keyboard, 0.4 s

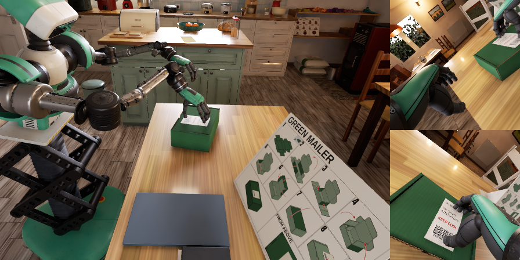R 15 500 921, 0 100 0, 97 0 -24, 70, tips 15 4 124, 21 89 125, 4 89 126, -13 90 122, -28 92 108. L -33 449 1220, 27 95 -17, -87 31 38, 55, tips 15 -12 125, 21 -82 126, 4 -82 125, -13 -83 122, -28 -85 109. Base. Camera 1400, 1 52 85, 100 -3 0

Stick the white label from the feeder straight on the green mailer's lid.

R> a8 r11 w2 middle 0 1 0
